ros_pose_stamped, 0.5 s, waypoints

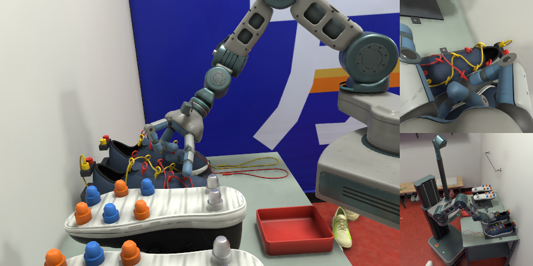R 494 339 104, 8 76 -64, 99 -14 -4, 83, tips 0 -126 136, 20 0 125, 0 -24 98, -21 0 124. Base. Camera -122 708 433, 72 -60 -34, -66 -75 -7
pose: {position: {x: 0.4938, y: 0.3393, z: 0.1039}, orientation: {x: -0.690, y: -0.587, z: -0.307, w: 0.291}}
gripper: {position: 0.0832}
thumb: {thumb_x: 0.0000, thumb_y: -0.1260, thumb_z: 0.1357}
index: {index_x: 0.0202, index_y: 0.0000, index_z: 0.1248}
middle: {middle_x: 0.0000, middle_y: -0.0238, middle_z: 0.0982}
ring: {ring_x: -0.0209, ring_y: 0.0000, ring_z: 0.1244}
base: {forward: 0.0000, left: 0.0000, turn_left: 0.000}

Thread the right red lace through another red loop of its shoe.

pose: {position: {x: 0.4957, y: 0.3509, z: 0.0936}, orientation: {x: -0.692, y: -0.588, z: -0.304, w: 0.290}}
gripper: {position: 0.0836}
thumb: {thumb_x: 0.0000, thumb_y: -0.1266, thumb_z: 0.1358}
index: {index_x: 0.0203, index_y: 0.0000, index_z: 0.1247}
middle: {middle_x: 0.0000, middle_y: -0.0239, middle_z: 0.0980}
ring: {ring_x: -0.0212, ring_y: 0.0000, ring_z: 0.1241}
